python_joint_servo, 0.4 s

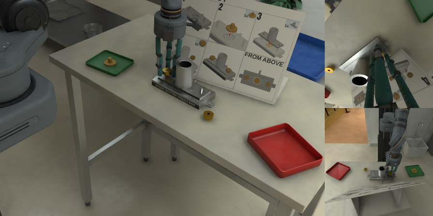R joints -34 47 55 81 -13 51 148, 621 -9 49, 0 0 -100, -10 100 0, 37. Torso joints 867. Base. Camera -226 -688 722, 61 50 -61, 66 -75 4
arm.servo_j([-0.595, 0.817, 0.965, 1.413, -0.234, 0.892, 2.586])
arm.gripper.move(0.037)
torso.move(0.867)
base.move(0.000, 0.000, 0.000)

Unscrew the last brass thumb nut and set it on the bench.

arm.servo_j([-0.613, 0.839, 0.973, 1.396, -0.237, 0.903, 2.770])
arm.gripper.move(0.000)
